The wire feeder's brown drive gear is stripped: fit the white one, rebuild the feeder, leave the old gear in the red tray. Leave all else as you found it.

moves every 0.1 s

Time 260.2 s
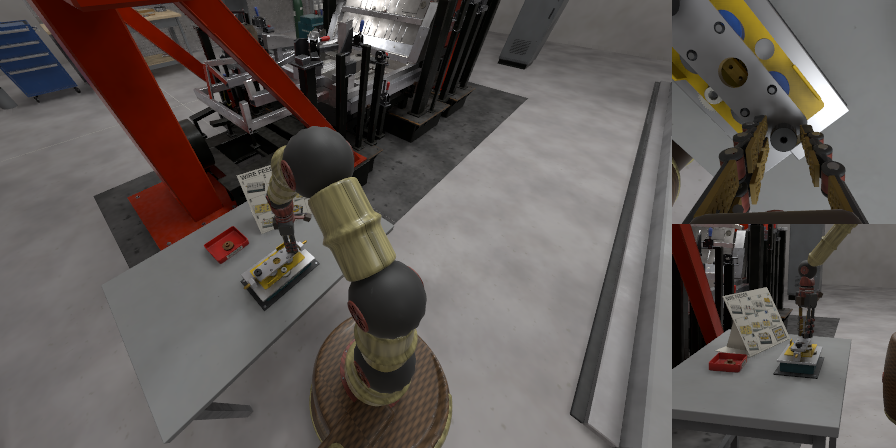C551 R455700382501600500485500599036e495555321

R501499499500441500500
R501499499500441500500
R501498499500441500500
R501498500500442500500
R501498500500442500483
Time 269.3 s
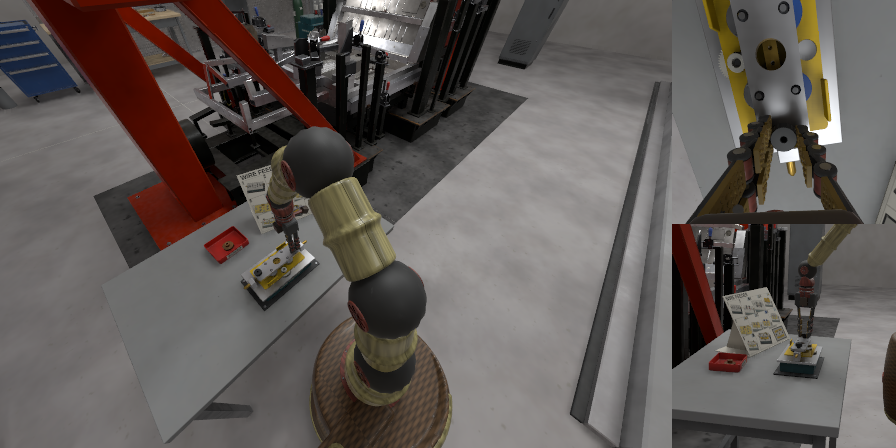C551 R456700382501600499446501584025e495555321

R501498499500559500500
R501498499500559500500
R501498499500559499500
R501498499500559499500
R501498499500559499500
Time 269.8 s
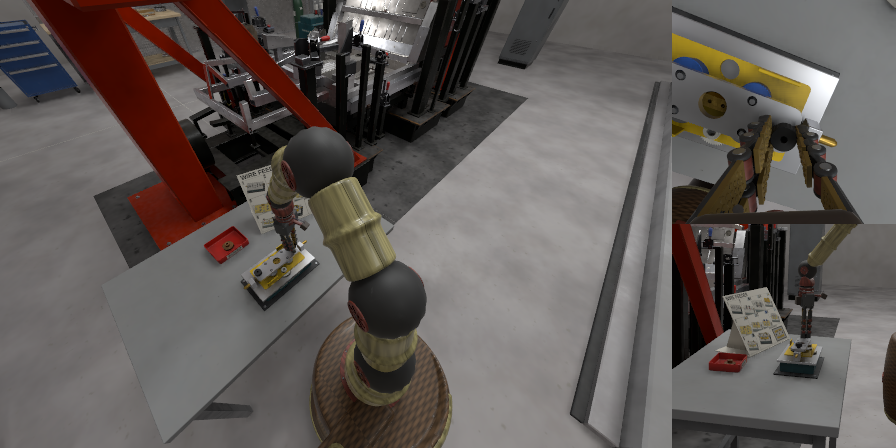C551 R456700382501600499546501589025e495555321

R501498499501559500500
R501498499501559499500
R501498499500558499500
R501498499500558499500
R501498499500559499500
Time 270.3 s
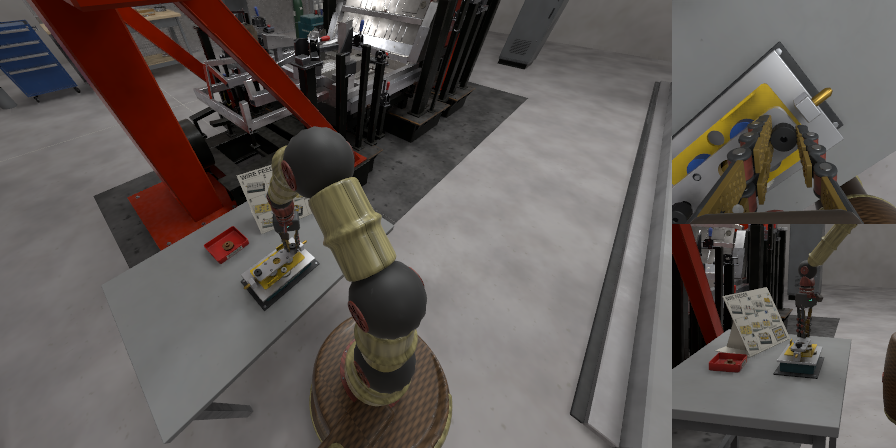C551 R456700382500600499599500516025e495555321

R501498499500559499500
R501498499500559499500
R501498500500559499500
R501498500500559499500
R501498500500558499500
